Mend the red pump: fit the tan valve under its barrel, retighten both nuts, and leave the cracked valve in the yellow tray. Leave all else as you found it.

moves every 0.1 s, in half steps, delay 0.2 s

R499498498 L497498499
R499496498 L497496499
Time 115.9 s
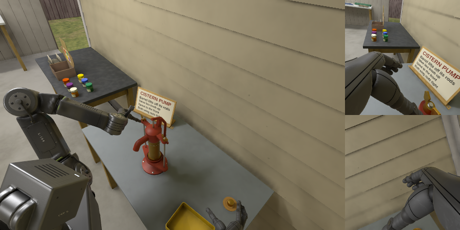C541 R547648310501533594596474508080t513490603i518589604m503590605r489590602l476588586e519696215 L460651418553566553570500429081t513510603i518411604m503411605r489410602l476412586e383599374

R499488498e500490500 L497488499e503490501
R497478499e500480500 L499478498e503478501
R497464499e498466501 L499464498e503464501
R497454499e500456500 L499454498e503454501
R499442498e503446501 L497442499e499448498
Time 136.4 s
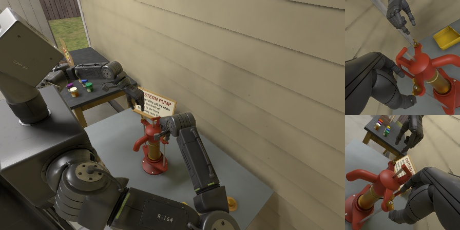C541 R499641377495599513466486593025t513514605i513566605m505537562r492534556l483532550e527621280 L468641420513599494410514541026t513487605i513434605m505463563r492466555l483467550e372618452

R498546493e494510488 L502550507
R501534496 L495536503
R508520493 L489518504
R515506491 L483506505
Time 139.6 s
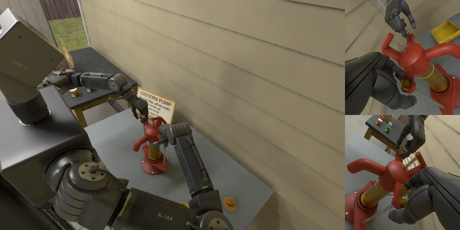C541 R497653381495599513466486593026t513513605i511568606m505536562r492534556l483532550e526625283 L471653418512599494410514542027t513487605i512433605m505463563r492466555l483467550e374622452

R541498474i502494500 L449498518i500503500
R548498495i501493499 L448498494i500505500
R546498516i500492499 L454498471i501507500
R534498535i499493499 L474498453i502507500
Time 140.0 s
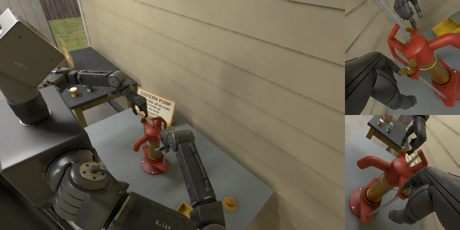C541 R500653374495599513466486593027t513513605i513570606m505537562r492534556l483532550e525623275 L467653425513599494410514541029t513487605i511428605m505463563r492466555l483467550e369619451

R515500548 L496500445i502507500
R492500548 L517500450i502507500
R470498540i499503500 L537500463i502503500
R455498520i499504501 L547498484
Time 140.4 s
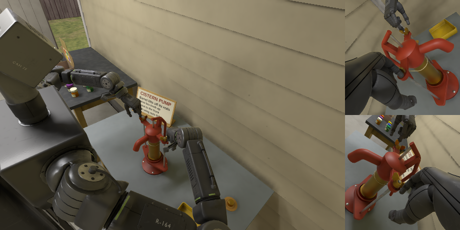C541 R506653379495599513466486593022t513513605i514560605m505537562r492534556l483532550e526623279 L462652419513599494410514541026t513487605i511435605m505463563r492466555l483467550e364617450

R449498500i499505501 L549498506i501497500
R454498478i499506501 L540498527i500495500
R465500461 L522498543i500494501
R483500451i500503500 L498498547i499493501
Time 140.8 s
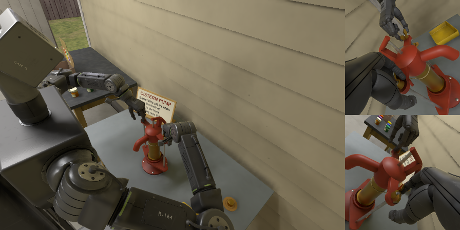C541 R500652383495599513466486593024t513514605i512563605m505537562r492534556l483532550e527626285 L470653416512599494410514542023t513487605i514440605m505463563r492466555l482467550e374623451

R505498450 L475498544
R526498459i502498500 L458498530i498497500
R543498476i502496500 L448498510i498500499
R548498498i502493500 L450498485i498503499
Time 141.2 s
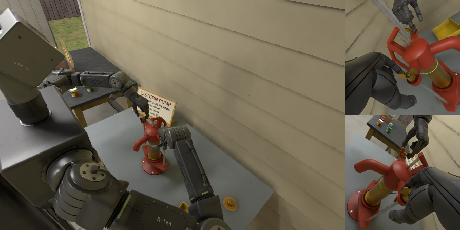C541 R497653377495599513466486593027t513514605i511571605m505537562r492534556l483532550e526624279 L470653423513599494410514542027t513487605i514432606m505463563r492466555l483467550e372622451

R546498516i500492500e507492516 L459498464i499506500
R534498535i499492499 L481498451i500508500
R516500547 L503500446i502508500
R492500548 L523500452i502507500
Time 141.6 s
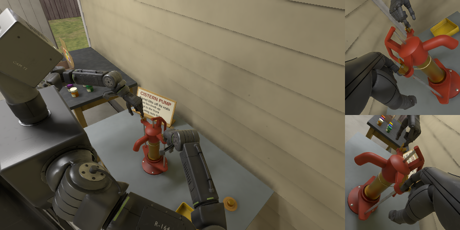C541 R505652376495599513466486593025t513513605i514565606m505537562r492534556l483532550e526622277 L462652422513599495410514541029t513487605i511429605m505463563r492466555l483467550e364617450

R470500540i499503500 L541500469
R457498522i499504501 L549498491i501498500
R449498500i499505501 L547498515
R454498478i499505501 L532498534i500494501
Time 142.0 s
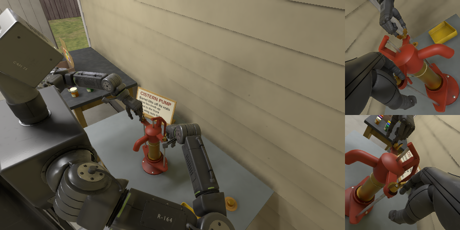C541 R504652383495599513466486593022t513513605i513561604m505537562r492534556l483532550e527624285 L466652415513599494410514541023t513487605i513440605m505463563r492466555l483467550e372622451

R465498461i499504500 L511498547
R483498451i500502500 L486498546
R505498450 L467498538
R527498460i501499500 L454498519
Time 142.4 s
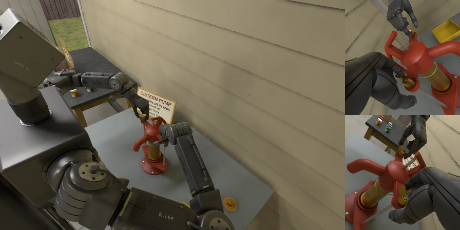C541 R498652381495599513466486593025t513514605i512566605m505537562r492534556l483532550e527625283 L472652420512599494410514542026t513487605i513435606m505463563r492466555l483467550e375623451

R543498476 L448500497
R548500498 L455500476
R545500518 L469500459e480484496
R529500537 L491498451e503496503
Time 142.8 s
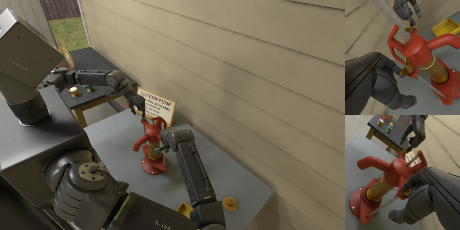C541 R500652374495599513466486593025t513514605i513566605m505537562r492534556l483532550e525622275 L465652424513599494410514541026t513487605i513434606m505463563r492466555l483467550e367619451

R511498547 L513498452e532516505
R491498546 L533498462e551528507
R470498537 L546500478
R455498520 L547498502
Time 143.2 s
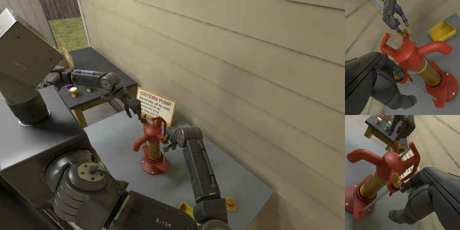C541 R506652379495599513466486593025t513513605i513566605m505537562r492534556l483532550e526623279 L463652417513599494410514541026t513487605i513434606m505463563r492466555l483467550e366618451

R449498500 L541498523
R454498481 L524498537
R470498468 L504498539
R484498466 L490498531
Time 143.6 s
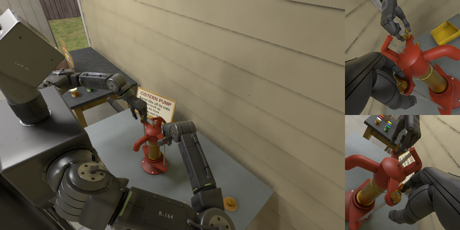C541 R500652383495599513466486593025t513513605i513566605m505537562r492534556l483532550e527625285 L471652417512599494410514541026t513487605i513434606m505463563r492466555l483467550e375622452

R495498475 L486498520
R503498493 L495496506
R513492519 L511492493
R524488537 L521488486
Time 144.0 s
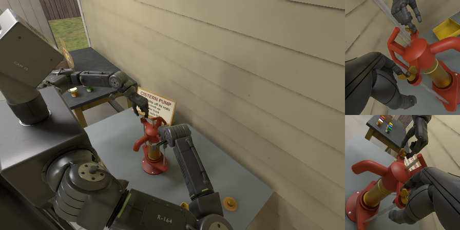C541 R497652379495599513466486593025t513513605i513566605m505537562r492534556l483532550e526624281 L470652422513599494410514541026t513487605i513434606m505463563r492466555l483467550e373621452

R532484544 L521486484
R528486535 L516486487
R516490518
hold
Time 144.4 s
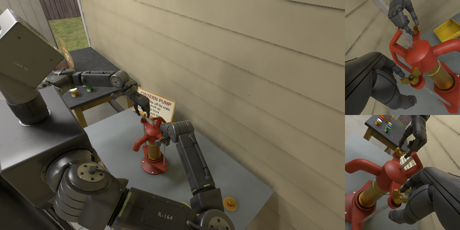C541 R500651384495599513466486593025t513513605i513566605m505537562r492534556l483532550e527625286 L473651421512599494410514541026t513487605i513434606m505463563r492466555l483467550e376622452

hold
hold
hold
Rt500503500i500497500 Lt500496500i500504500
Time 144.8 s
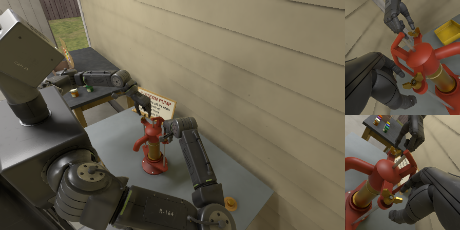C541 R502649386495599513466486593025t513513605i513566605m505537562r492534556l483532550e528624288 L474649420513599494410514541026t513487605i513434606m505463563r492466555l483467550e377622452

Rt500505500i500495500 Lt500494500i500506500
hold
Rt500505500i500495500 Lt500495500i500507500
Rt500504500i500495500 Lt500496500i500507500
Rt500504500i500495500 Lt500496500i500507500
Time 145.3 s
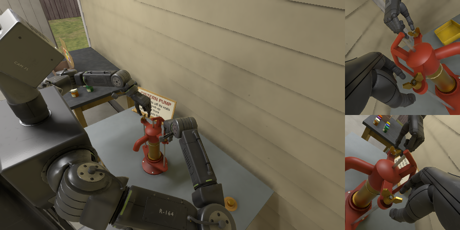C541 R503649386495599513466486593019t513518605i513561605m505537562r492534556l483532550e528624288 L474650420513599494410514541018t513482605i513440606m505463563r492466555l483467550e377622452

Rt500504500i500495500 Lt500495500i500507500
Rt500505500i500495500 Lt499495500i500507500
Ri500495500 Lt500495500i501507500
Rt500504500i500495500 Lt500495500i501507500
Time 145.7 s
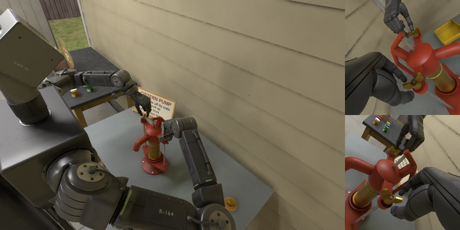C541 R503649386495599513466486593011t513522605i513556606m505537562r492534556l483532550e528624288 L474650420513599494410514541009t513477605i513448606m505463563r492466555l483467550e377622452

Rt499505500i500494500 Lt500495500i501507499
Ri500494500 Lt500495500
Rt500505500i501494500 Lt500495500
Rt500505500i501494500 Lt500498499i500503499
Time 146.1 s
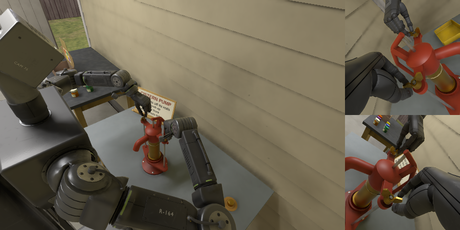C541 R503649386495599513466486593003t513527605i513550606m505537562r492534556l483532550e528624288 L474650420513599494410514541000t513472605i514456606m505463563r492466555l483467550e377622452

Rt500505500i501495499 Lt500494497i501508497m500500499
Rt500506500i500498500 Lt501490496i502513495m500500497r500500497l500500498
Rt501505498i501495498r500500499 Lt501488496
Rt501509496i501490496m500500498r500500498l500500498 Lm500500497
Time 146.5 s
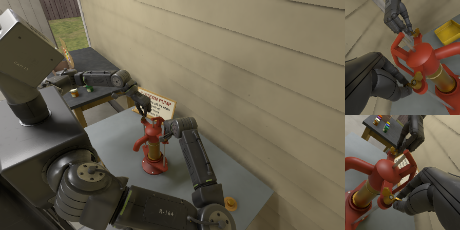C541 R503649386495599513466486593000t512531605i514545606m505537562r492534556l483532550e528624288 L474650420513599494410514541000t513471605i514457606m505463562r492466555l483467550e377622452

Rt501510495i502485494m500500497r500500497 Lm500500497r500500498l501500498
Ri502487495 Li502512495r500500498
Rt501511496m500500497r500500498l501500498 Lm500500497r500500498l501500498
Rr500500498
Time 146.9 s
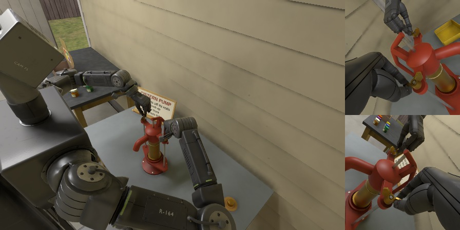C541 R503649386495599513466486593000t513532604i514544605m505537560r492534554l482533549e528624288 L474650420513599494410514541000t513469604i514457605m506463558r492466552l483467547e377622452

Rm500500497r500500498l501500498 Lm500500498r500500498l500500498
Lm500500498r500500498
Rm501500497r500500498l500500498
Lm500500498r500499498l500499499
R498498499
R498496499m500500498r500501498l500501498 L498496499
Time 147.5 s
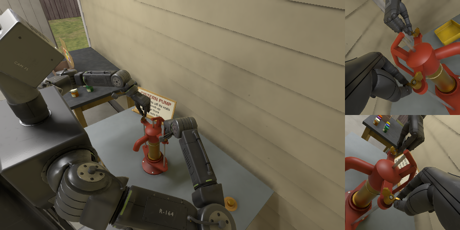C541 R503649386495599513466486593000t513532604i514544606m505537556r492533551l483533546e528624288 L474650420513599494410514541000t513469604i514457605m506463554r492467549l482467544e377622452

R498492499 L498492499
R498486499 L498486499
R498480499 L497480497
R498476499m500501499r499501499l500501499 L497474497
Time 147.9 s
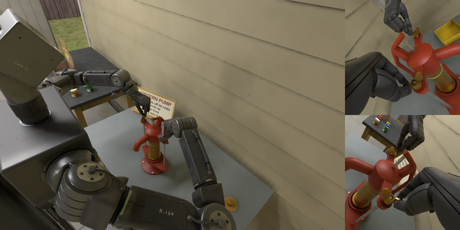C541 R503649386495599513466486593000t513532604i514544605m506537554r492534548l482534544e528624288 L474649420513599494410514541000t513469604i514458605m506463553r492466548l482466544e378622452

R498470499 L498470499
R497474497 L498474499
R498482496 L500482497
hold
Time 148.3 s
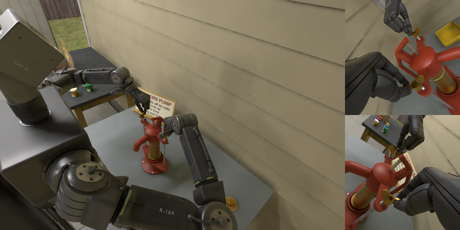C541 R503644386495599513466486593000t512532604i514544605m506538553r491535547l482534543e528622289 L474645420513599494410514541000t512469604i514458605m506463553r492466548l482466544e378621453

Rr500501499l500501500
R498498499
hold
R504498495 L495498503
R527498476500504500500e500486469 L480498531500496500500
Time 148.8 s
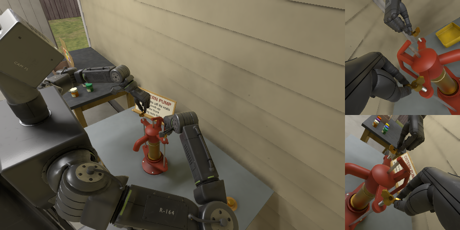C541 R503643386495599513466486593000t512532604i514544605m506538553r491536547l482535543e529622289 L474643420513599494410514541000t512469604i514458605m506463553r492466548l482466544e379620453

R555498452500510500500 L465498562500492500500
R573500438500514500500 L453500583500488500500
R574508434500516500500 L452510585500486500500
R567530443500516500500 L459530573500484500500
